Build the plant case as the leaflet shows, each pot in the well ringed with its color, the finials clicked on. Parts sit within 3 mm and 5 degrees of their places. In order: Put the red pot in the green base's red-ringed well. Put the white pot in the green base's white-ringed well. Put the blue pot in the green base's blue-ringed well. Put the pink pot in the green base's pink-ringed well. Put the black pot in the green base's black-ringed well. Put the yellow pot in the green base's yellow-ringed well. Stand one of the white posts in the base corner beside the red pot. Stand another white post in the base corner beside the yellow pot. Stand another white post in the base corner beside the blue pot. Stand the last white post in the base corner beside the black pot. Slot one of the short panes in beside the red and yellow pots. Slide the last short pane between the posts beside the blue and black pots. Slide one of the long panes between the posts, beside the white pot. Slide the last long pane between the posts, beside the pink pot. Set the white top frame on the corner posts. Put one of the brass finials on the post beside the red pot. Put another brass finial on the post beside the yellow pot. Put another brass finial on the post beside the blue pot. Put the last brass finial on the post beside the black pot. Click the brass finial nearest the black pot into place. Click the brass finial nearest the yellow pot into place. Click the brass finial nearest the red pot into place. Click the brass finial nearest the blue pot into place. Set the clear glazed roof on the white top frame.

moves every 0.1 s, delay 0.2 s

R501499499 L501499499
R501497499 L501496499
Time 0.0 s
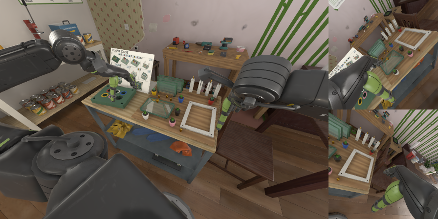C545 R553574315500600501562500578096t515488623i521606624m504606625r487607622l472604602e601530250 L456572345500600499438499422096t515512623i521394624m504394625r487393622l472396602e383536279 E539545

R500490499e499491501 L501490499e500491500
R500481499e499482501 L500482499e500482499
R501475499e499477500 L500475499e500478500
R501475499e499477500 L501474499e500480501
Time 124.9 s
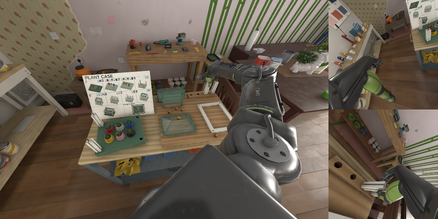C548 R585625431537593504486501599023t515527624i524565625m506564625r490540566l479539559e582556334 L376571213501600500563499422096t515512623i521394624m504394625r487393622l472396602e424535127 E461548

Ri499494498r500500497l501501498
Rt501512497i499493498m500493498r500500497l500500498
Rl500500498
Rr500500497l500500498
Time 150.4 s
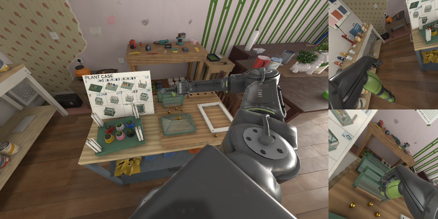C548 R515628397498598518487482597003t515538625i523556626m506555626r490540566l479539559e584557333 L376571213501600500563499422096t515512623i521394624m504394625r487393622l472396602e424535127 E461548

Rt506542474i495481489m498481487r500500497l500500497
Rt510552460i494473484m497474482l501500497
Ri493474484r500500497
Ri492473484m497474482r500500497l501501498
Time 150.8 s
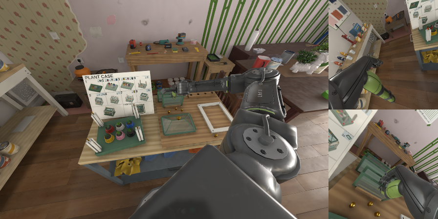C548 R515628397498598518487482597000t515540624i524553625m506554625r490540565l478539558e584557333 L376571213501600500563499422096t515512623i521394624m504394625r487393622l472396602e424535127 E461548

Rt509549462l500500498
Rr500500497l500500498
R500497499r500500497l500500498
R500488499
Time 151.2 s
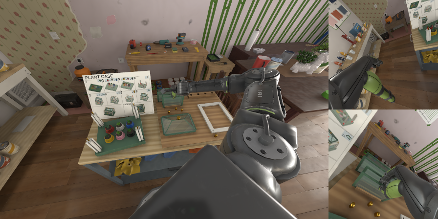C548 R515628397498598518487482597000t515542623i524553625m507554625r490540561l479540555e584557333 L376571213501600500563499422096t515512623i521394624m504394625r487393622l472396602e424535127 E461548

R499477500r500501497l500501498
R496471498500498500500
R492469494500496500500
R481467488499492499500r499501499l500501499
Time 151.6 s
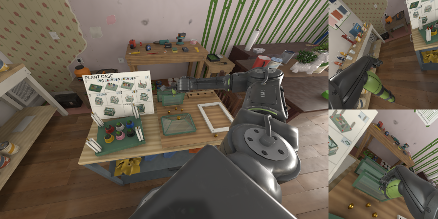C548 R514622397498598518486481597000t515542623i524553625m507554625r490541558l479540553e585556332 L376571213501600500563499422096t515512623i521394624m504394625r487393622l472396602e424535127 E461548

R471467482499487499500
R464469478499484499500
R462472477499483499500t510549462m497473481r500502499
R461474477499482499500e486490509 Le500500500
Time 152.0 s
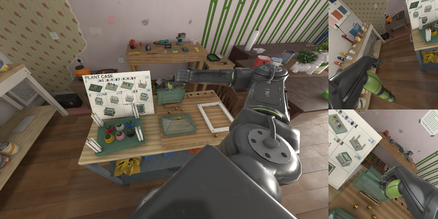C548 R505608391496598517472483594000t515542623i524553625m507554625r490542557l478542551e586554331 L376571213501600500563499422096t515512623i521394624m504394625r487393622l472396602e424535127 E461548

R461476476499482499500
R461478476499482499500
R461480476499483499500
R461481477499483499500
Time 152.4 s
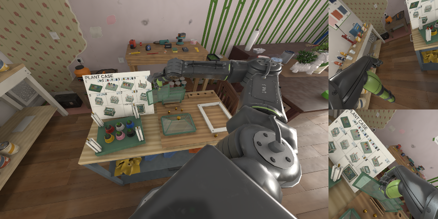C548 R488597380494599514447485583000t515542623i524553625m506553625r490543556l478542551e580550335 L376571213501600500563499422096t515512623i521394624m504394625r487393622l472396602e424535127 E461548

R461482477499482499500
R461484477499482499500e475488510
R461485476499482499500
R461486476499483499500
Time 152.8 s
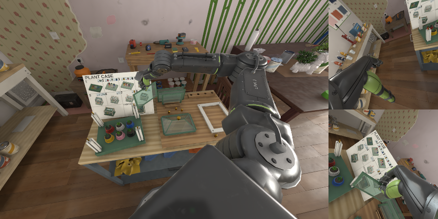C548 R470590370493599511426487566000t515542623i524553625m506553625r490543556l478542551e570547340 L376571213501600500563499422096t515512623i521394624m504394625r487393622l472396602e425535127 E461548

R461488476499483499500
R461489477499482499500
R462491477499482499500
R462492476499483500500e465492503
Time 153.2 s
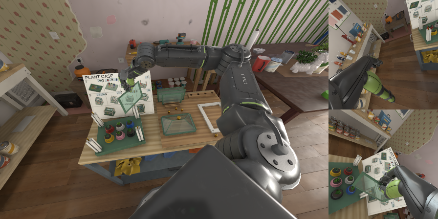C548 R453584359493599508411490545000t515542623i524553625m506553625r490543556l478542551e557543344 L376571213501600500563499422096t515512623i521394624m504394625r487393622l472396602e425535127 E461548

R462493476499483500500
R462495476499482499500
R461497476499482499500
R462500477499483499500
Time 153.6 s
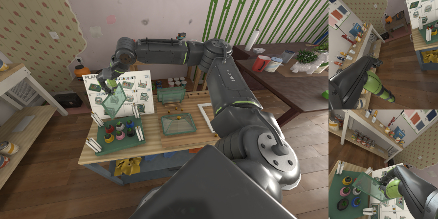C548 R435581348493600504402492519000t515542623i524553625m506553625r490543556l478542551e541539346 L376571213501600500563499422096t515512623i521394624m504394625r487393622l472396602e425535127 E461548

R462502477499483499500
R464505477499483500500e457505492
R466507479500484500500e460507490
R472507482500487500500
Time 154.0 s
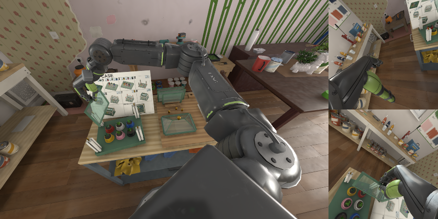C548 R418582338495600501400495493000t515542623i524553625m506553625r490543556l478542551e522542344 L376571213501600500563499422096t515512623i521394624m504394625r487393622l472396602e425535127 E461548

R478508485499489500500i493472483
R485506490500492500500
R491504494500495500500
R496501497
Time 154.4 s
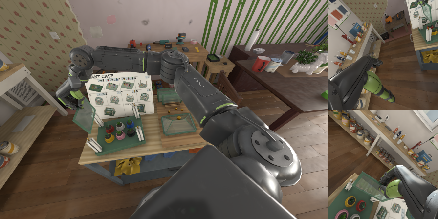C548 R406586330495600499404495474000t515542623i524553625m506553625r490543556l478542551e507546340 L376572213501600500563499422096t515512623i521394624m504394625r487393622l472396602e425535127 E461548

hold
hold
hold
hold
hold
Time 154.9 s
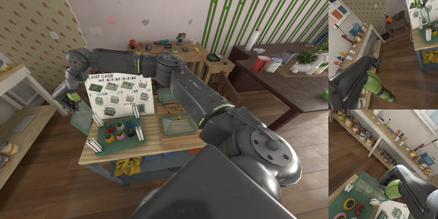C548 R404587329496600498404495471000t515542623i523553625m506553625r490543556l478542551e504547338 L377571213501600500563499422096t515512623i521394624m504394625r487393622l472396602e425535127 E461548

R503499500
hold
R503498501
hold
hold
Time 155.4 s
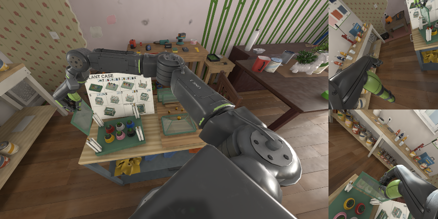C548 R404587329496600499404495471000t515542623i523553625m506553625r490543556l478542551e504547339 L376571213501600500563499422096t515512623i521394624m504394625r487393622l472396602e425535127 E461548

hold
R501499499
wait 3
R502498499501500502500
R503497498502500505500
R504497497502499506500t509548463
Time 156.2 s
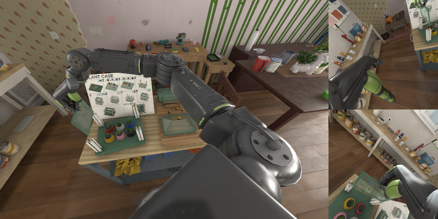C548 R404587329496600499404495471000t515542623i523553625m506553625r490543556l478542551e504547339 L376571213501600500563499422096t515512623i521394624m504394625r487393622l472396602e425535127 E461548

R503497498502499506500
R502498497502500506500
R502500498502500505500
R502505498
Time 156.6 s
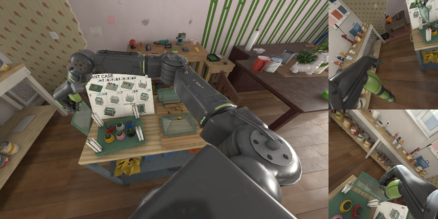C548 R404586328488599501405489470000t515542623i523553625m506553625r490543556l478542551e508548340 L376571213501600500563499422096t515512623i521394624m504394625r487393622l472396602e425535127 E461548

R502511500
R502513500e500503500
R502513500 Le500499500
R502509499
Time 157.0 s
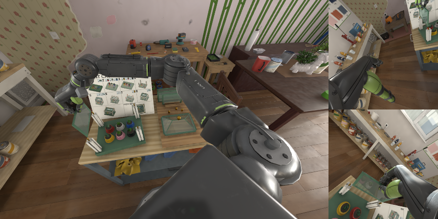C548 R404589328484599503406485470000t515542623i523553625m506553625r490543556l478542551e510550341 L376571213501600500563499422096t515512623i521394624m504394625r487393622l472396602e425535127 E461548

R502506498
R503507498
R502504499499500500500
R501504501497500500500
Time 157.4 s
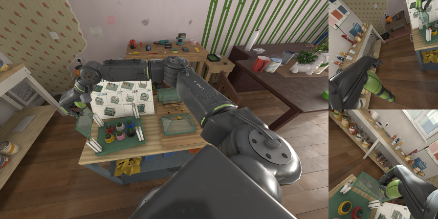C548 R404594328484599503406485470000t515542623i523553625m506553625r490543556l478542551e510551341 L376572213501600500563499422096t515512623i521394624m504394625r487393622l472396602e425535127 E461548

R500504504496500499500
R499504506495500499500
R499502506495500499500
R501501503
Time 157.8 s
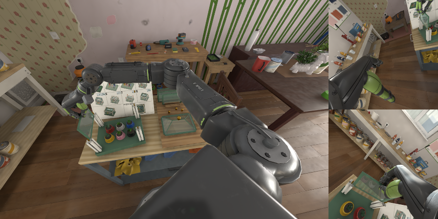C548 R404597328484599500406485470000t515542623i523553625m506553625r490543556l478542551e510554341 L376572213501600500563499422096t515512623i521394624m504394625r487393622l472396602e425535127 E461548

hold
hold
hold
R501513501
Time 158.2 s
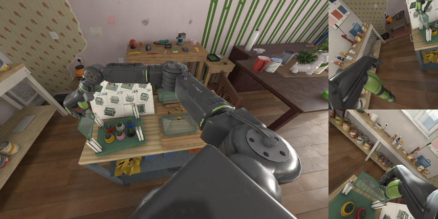C548 R404598329486599495406485471000t515542623i523553625m506553625r490543556l478542551e509556341 L376572213501600500563499422096t515512623i521394624m504394625r487393622l472396602e425535127 E461548

R501528501
R501537500
R501538500
R502535499
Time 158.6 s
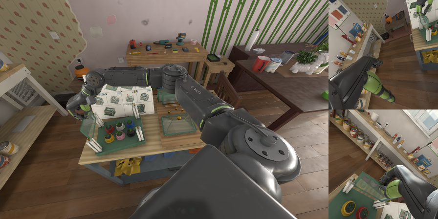C548 R404604330486599495406485471000t515542623i523553625m506553625r490543556l478542551e509559341 L376572213501600500563499422096t515512623i521394624m504394625r487393622l472396602e425535127 E461548

R502528499
R502517500
R501508500
R501502500
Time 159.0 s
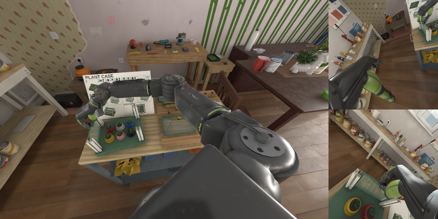C548 R404620329486599495406485471000t515542623i523553625m506553625r490543556l478542551e508568339 L376572213501600500563499422096t515512623i521394624m504394625r487393622l472396602e425535127 E461548

hold
hold
Rt504528486i496484493m499485492
Rt500499500i500499500m500499500
Rt500498500i501502500m501502500
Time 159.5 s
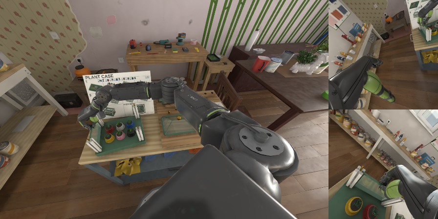C548 R404622330485599495406485471000t515542623i523553625m506553625r490543556l478542551e508570339 L376572213501600500563499422096t515512623i521394624m504394625r487393622l472396602e425535127 E461548

Rt502496500i503504500m502504500
Rt501495500i501507500m501507500r500499502l500499501
Rt500493501i501507500m500507500r500497503l500499504
Rt500495501i501504500m500504500r500499505l500499503
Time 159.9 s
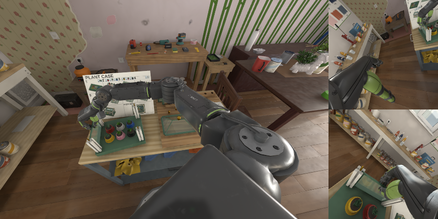C548 R404622330486599495406485471004t515538623i523557625m506557625r490543556l478542551e508570339 L376572213501600500563499422096t515512623i521394624m504394625r487393622l472396602e425535127 E461548

Rr500499503l501499505
R502492500r500501505l501499504e500492502
R503481501r500499505l500500503
R511473506500504500500r500499505l500500502
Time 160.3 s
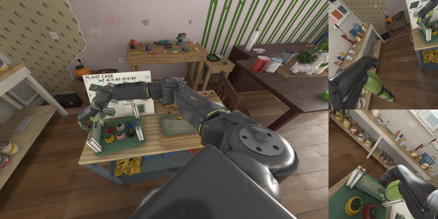C548 R404622330486599495406485471015t515532624i524562625m506562625r490541561l478540556e508570339 L376572213501600500563499422096t515512623i521394624m504394625r487393622l472396602e425535127 E461548

R523469514500510500500
R534473521500515500500t500503499i499499500m500499500r500500501l501499501
R540481525500517500500t501510497i499496499m500496499r500500498l501500500
R541487526500517501500t500505499i499498500m500499500r500500499l501500501
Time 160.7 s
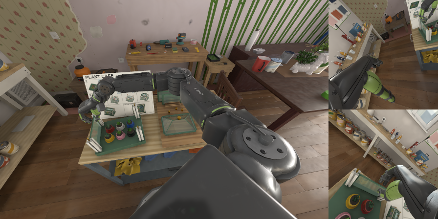C548 R410610334485599497403485481015t515532624i524562625m506562625r490540566l478540559e514562343 L377571213501600500563499422096t515512623i521394624m504394625r487393622l472396602e425535127 E461548

R541491526500518501500t501510497i499495498m500496498r500500498l500500499e541486506
R541495526500518500500t499494502i501502501m500502501r500500501l500500501
R541496526500518500500t499494502i501502501
R541498526500518500500
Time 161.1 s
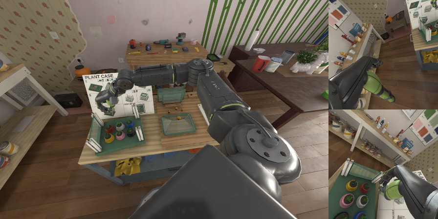C548 R427606346484599502402483507003t516541622i523558624m506558624r490540565l479539559e533555347 L376571213501600500563499422096t515512623i521394624m504394625r487393622l472396602e425535127 E461548

R541498527500518500500
R541500526500518500500
R541501526500518500500e531498494
R540502526500518500500
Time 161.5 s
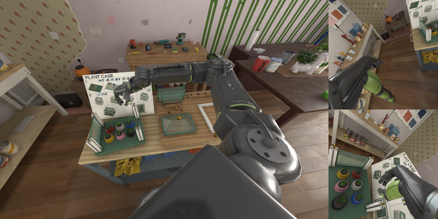C548 R445605358484599506407483534012t515533624i524561626m506561625r490540566l479539560e550554346 L376571213501600500563499422096t515512623i521394624m504394625r487393622l472396602e425535127 E461548

R540502527500518500500
R540504527500518499500
R540505526500518500500
R540505526501518500500
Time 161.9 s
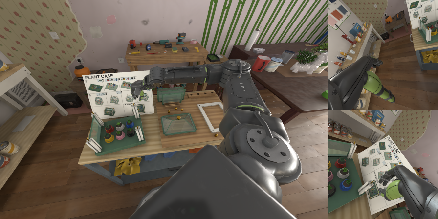C548 R463606370486598511420483558013t515533624i524561626m506561625r490540566l479539560e564554343 L376571213501600500563499422096t515512623i521394624m504394625r487393622l472396602e425535127 E461548

R540505527501518500500
R540507527500517500500
R540508527500518500500e515498492
R539509527500518500500
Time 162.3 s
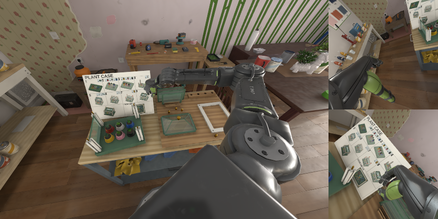C548 R480609382489598514439482577013t515533624i524561626m506561625r490540566l479539560e574556339 L376571213501600500563499422096t515512623i521394624m504394625r487393622l472396602e424535127 E461548

R539509527501518500500
R539511526501518500500
R537511525500517500500
R533511522500515500500
